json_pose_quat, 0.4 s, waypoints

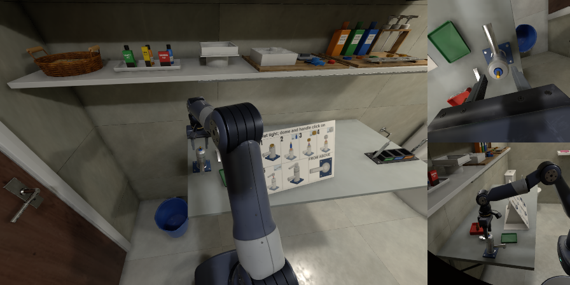R 598 84 152, 0 0 -100, 8 100 0, 54. Base. Head -12 40. Camera 25 136 667, 74 -16 -65, -21 -98 0
{"arm": {"position": [0.598, 0.084, 0.152], "rotation": [0.002, 0.039, 0.999, -0.002], "gripper": 0.054}, "base": [0.000, 0.000, 0.000], "head": [-0.210, 0.705]}

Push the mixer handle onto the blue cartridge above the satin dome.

{"arm": {"position": [0.625, 0.052, 0.181], "rotation": [-0.003, 0.043, 0.999, -0.002]}, "base": [0.000, 0.000, -0.001], "head": [-0.212, 0.705]}
